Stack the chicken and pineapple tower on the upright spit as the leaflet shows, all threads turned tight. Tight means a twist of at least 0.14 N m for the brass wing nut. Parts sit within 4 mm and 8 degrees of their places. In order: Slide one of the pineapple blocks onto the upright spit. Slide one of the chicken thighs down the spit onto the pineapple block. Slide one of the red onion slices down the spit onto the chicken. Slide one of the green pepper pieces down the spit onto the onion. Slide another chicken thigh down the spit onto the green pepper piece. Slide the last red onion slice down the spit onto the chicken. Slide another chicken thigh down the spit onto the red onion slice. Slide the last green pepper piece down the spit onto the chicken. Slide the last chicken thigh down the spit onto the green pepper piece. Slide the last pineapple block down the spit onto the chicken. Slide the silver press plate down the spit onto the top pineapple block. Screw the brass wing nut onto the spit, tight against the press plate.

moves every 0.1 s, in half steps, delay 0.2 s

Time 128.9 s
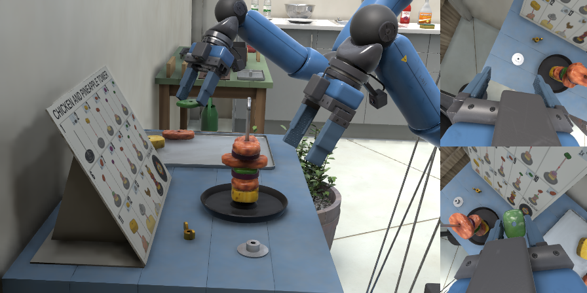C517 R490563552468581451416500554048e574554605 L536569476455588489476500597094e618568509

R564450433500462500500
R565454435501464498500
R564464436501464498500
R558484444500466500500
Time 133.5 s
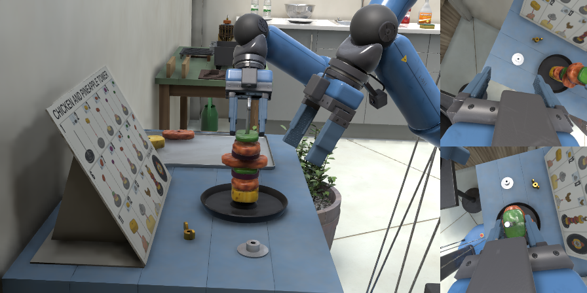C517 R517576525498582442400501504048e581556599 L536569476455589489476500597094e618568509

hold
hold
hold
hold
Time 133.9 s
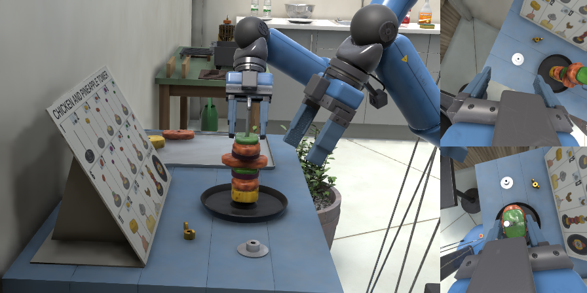C517 R517577525498581442400500503064e582557599 L536569476455588489476500597094e618568509

hold
hold
R501482511
R501466527
R494462545500508500500
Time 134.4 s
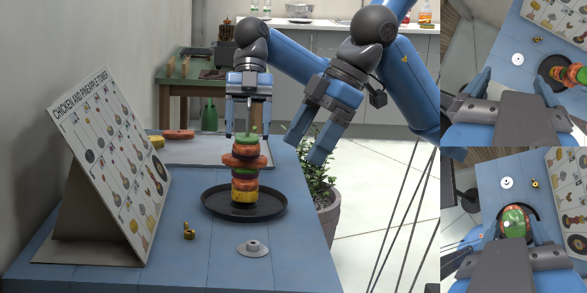C517 R517575526498581442400500503064e581557599 L536569476455589489476500597094e618568509

R487468562500518500500
R476484582500528500500
R466500597498534499503
R462512601497536500500
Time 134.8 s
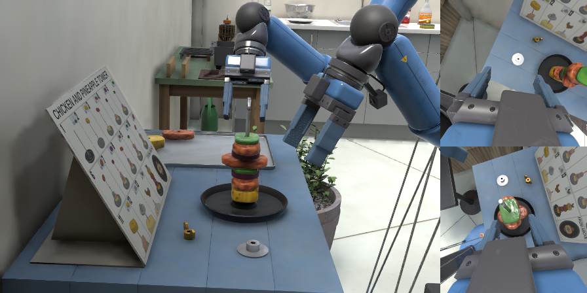C517 R514569539490581443401500516064e582559605 L536569476455588489476500597094e618568509

R459518601499536502500
R459522601499534502500
R459522601499534502500
R459524601499536502500
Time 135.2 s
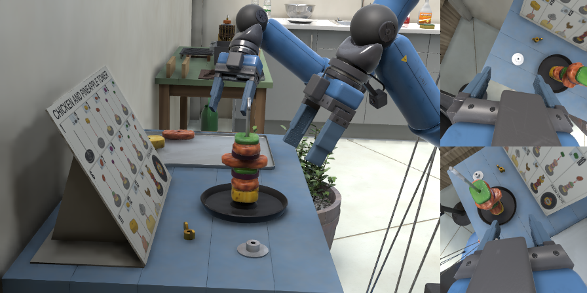C517 R505572562475580446409500542067e587563614 L536569476455588489476500597094e618568509

R460524600499536502500
R459526601499536502500
R459526601499536502500
R459526601499536502500
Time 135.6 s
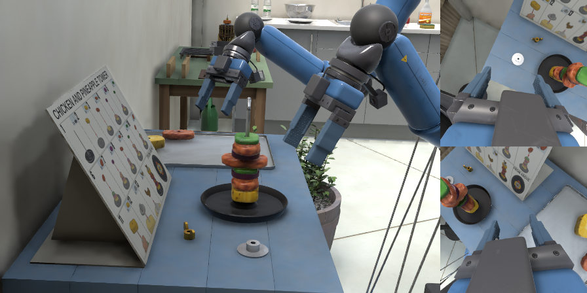C517 R496578584461579453424500565067e591565621 L536569476455588489476500597094e618568509

R460528600499536502500
R460528600499536502500
R462530601500536503500
R461530603500538503500
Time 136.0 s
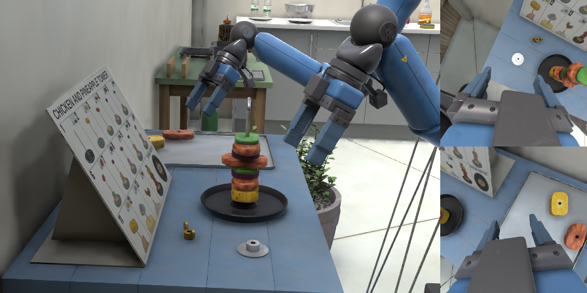C517 R487584606449578464444501583067e592565626 L536569476455588489476500597094e618568509

R462530601500538503500
R462530601500536503500
R463532600502536501500
R466534594502534501500
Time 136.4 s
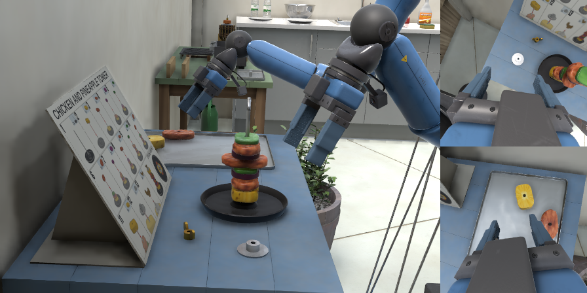C517 R478591629440577480469501595067e590565630 L536569476455588489476500597094e618568509

R471534581500530503500
R479528556500522503500
R489522532500512500500
R494512513500506500500
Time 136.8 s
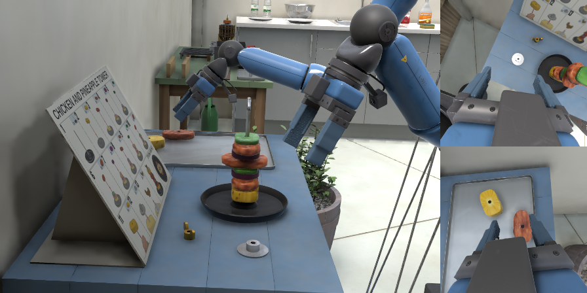C517 R472599646436576494491501600067e587563633 L536569476455588489476500597094e618568509

hold
hold
hold
hold
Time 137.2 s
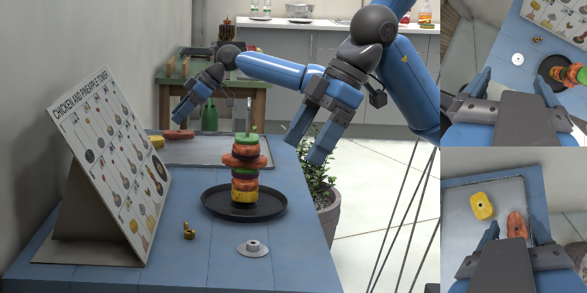C517 R471600648436576495493501600067e586563633 L536569476455588489476500597094e618568509

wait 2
R502512501501498498500
R502526501
R500534500502498501500
R501538498
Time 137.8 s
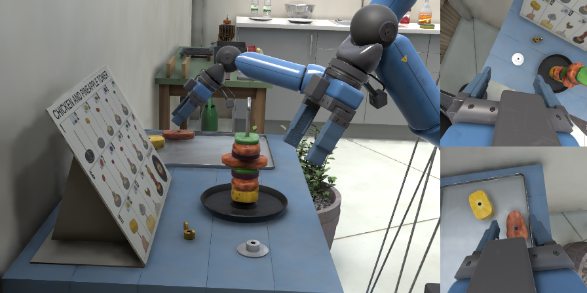C517 R471603648436577495492500600067e586563633 L536569476455588489476500597094e618568509

R503534500
R502524501
R500512500
R500504500
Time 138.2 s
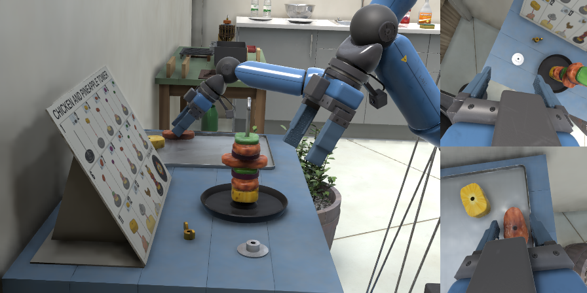C517 R471610648436576495492499600067e587563633 L536569476455588489476500597094e618568509

hold
R500498500500500500487
hold
hold
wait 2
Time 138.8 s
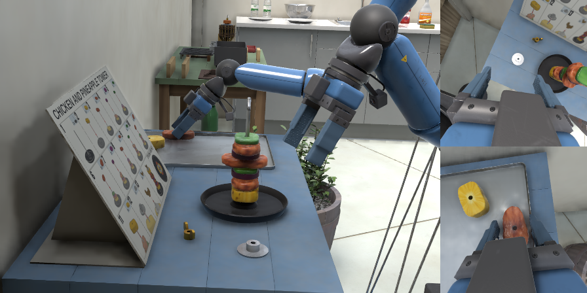C517 R471611648436577495492500600066e587563633 L536569476455588489476500597094e618568509

hold
R500500500500500500497
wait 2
R504486493
R506470484
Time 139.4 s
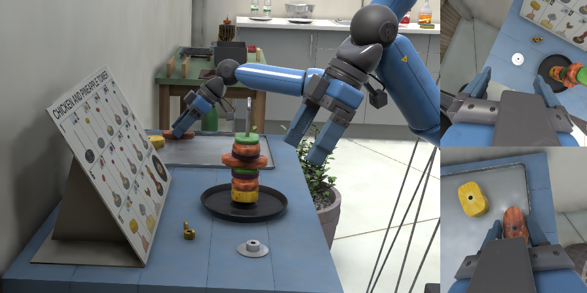C517 R471611648436577495492499600055e587563633 L537569476455588489476500597094e618568509

R511458468
R518450450500502500500
R520448439
R520452436
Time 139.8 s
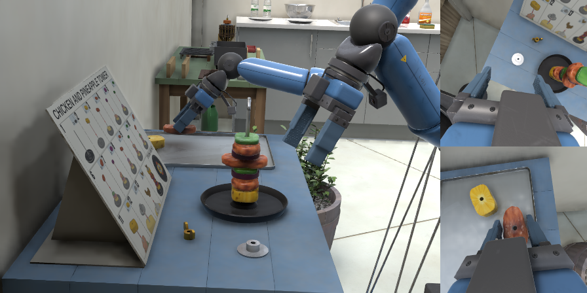C517 R473602641436577495492500600055e590564631 L536569476455589489476500597094e618568509

R518460445500502500500
R515472458
R509486476
R502494494
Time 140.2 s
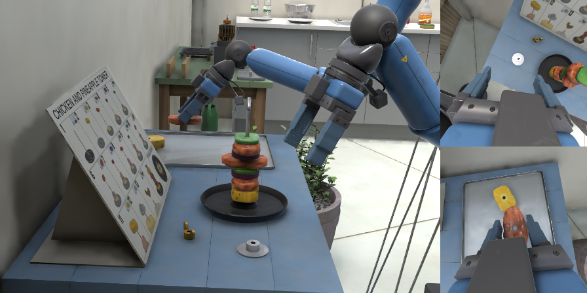C517 R478594629436577497494499600055e593566627 L536569476455589489476500597094e618568509

hold
hold
R507486480
R515472455
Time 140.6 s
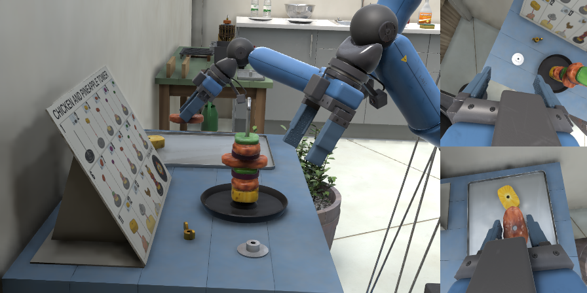C517 R478593628436577496494499600055e593566626 L536569476455588489476500597094e618568509

R521460434500502500500
R527452421
R530448415500502500500
R530450415
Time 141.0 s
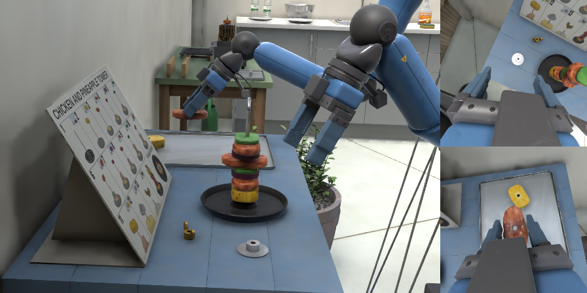C517 R482585615436577497495499600055e595566623 L536569476455589489476500597094e618568509

R530450415498502499500
R531450414498502499500
R531450411500502500500
R529450412500502500500
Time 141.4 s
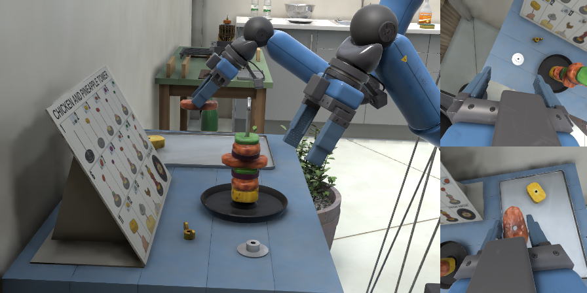C517 R489574596436577498496500600055e595566617 L536569476455589489476500597094e618568509

R529450412500502500500
R531454411500502500500
R531454411499502502500
R532454412499502502500
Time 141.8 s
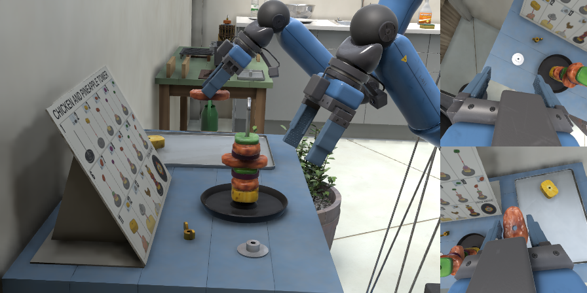C517 R496564577436577499498499600055e592564608 L536569476455589489476500597094e618568509

R532456412500502500500
R531456411
R532458409498502499500
R533462408
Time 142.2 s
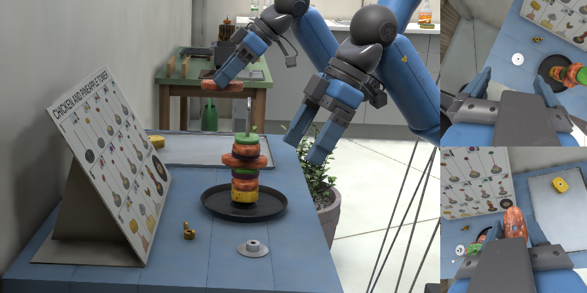C517 R503554557436576500500499600055e589559596 L536569476455588489476500597094e618568509

R533466408500502500500
R533472408500502500500
R531490414500502500500
R526510428500502500500
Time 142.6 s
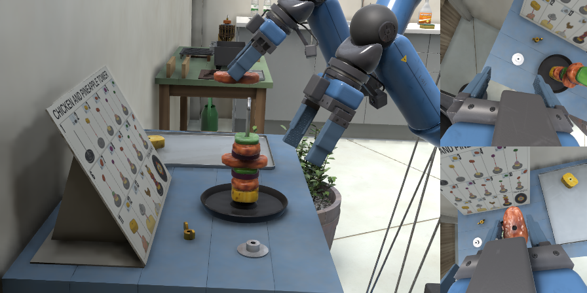C517 R510547537436577501502500600055e588552583 L536569476455589489476500597094e618568509

R517524454
R507526482
R503518497
hold
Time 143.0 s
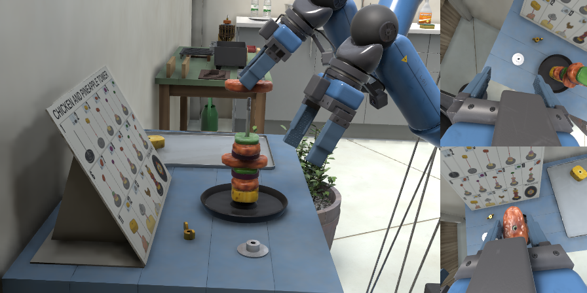C517 R514551526436577502503499600055e590551578 L537569475455589489476500597094e618568509

hold
R500498500
hold
hold
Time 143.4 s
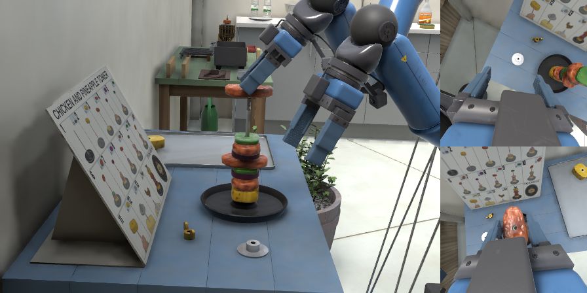C517 R514552526436577502503500600055e590551579 L536569476455588489476500597094e618568509

hold
R499500502
R499502502
R499504502499502502500
R500506500
R500506500500500500500
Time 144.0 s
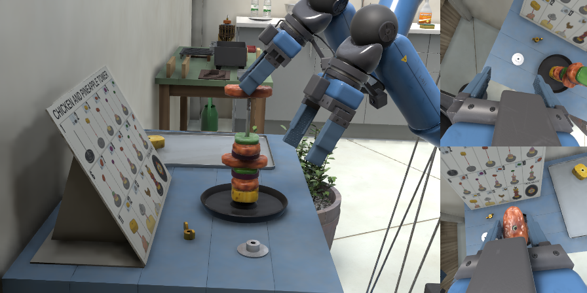C517 R514552526436577502503500600055e590551579 L536569476455588489476500597094e618568509

R502506501
R502506501
R500508500
R500510500
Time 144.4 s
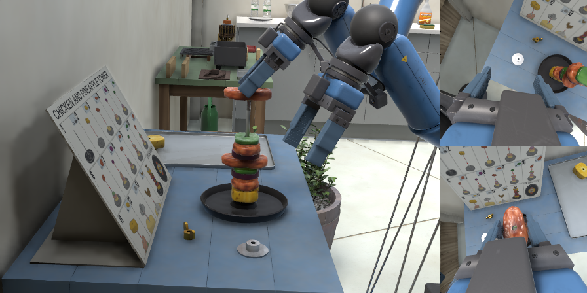C517 R514554526436577502503500600055e591552580 L536569476455589489476500597094e618568509

R502510501
R500508500
R500508500
R500510500
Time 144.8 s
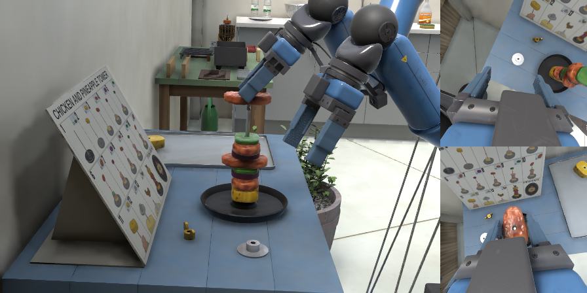C517 R514556526436577502503500600055e591553580 L536569476455589489476500597094e618568509

R502510501
R502510501
R500510500
R500508500
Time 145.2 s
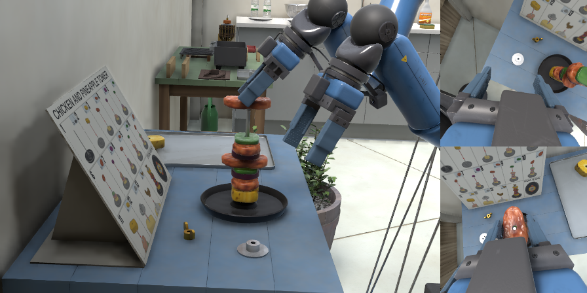C517 R514558526436577502503500600055e592553581 L536569476455589489476500597094e618568509

hold
hold
hold
R501514498
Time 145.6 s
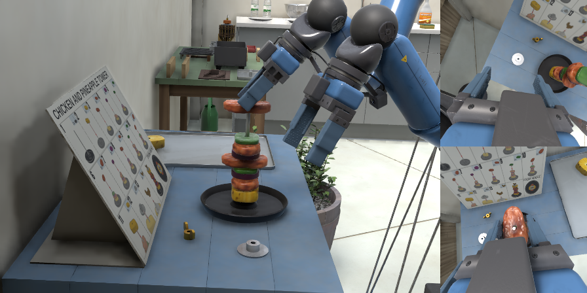C517 R514560526436577502503500600055e592554581 L536569476455589489476500597094e618568509

R500530500
R502542501
R502546501
R502542501
